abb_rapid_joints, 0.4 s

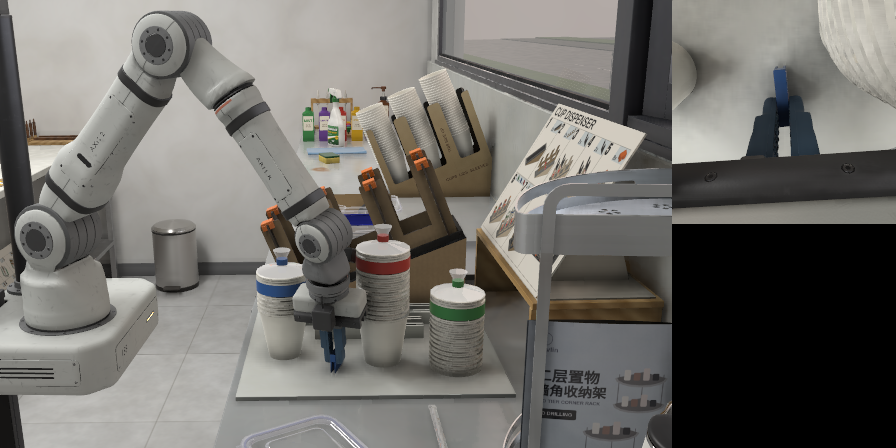R joints 15 33 113 21 36 -107, 542 -85 38, 5 20 -98, 96 -26 0, 9. Torso joints 556. Camera 602 -1214 573, -5 96 -26, 100 5 -1
MoveAbsJ [15.5,32.8,113.0,20.7,36.1,-107.2], vmax, fine, tool0;
g_MoveTo 8.6;
Set_torso [556.2];

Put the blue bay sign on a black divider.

MoveAbsJ [15.8,30.4,112.6,19.4,38.8,-105.9], vmax, fine, tool0;
g_MoveTo 0.0;
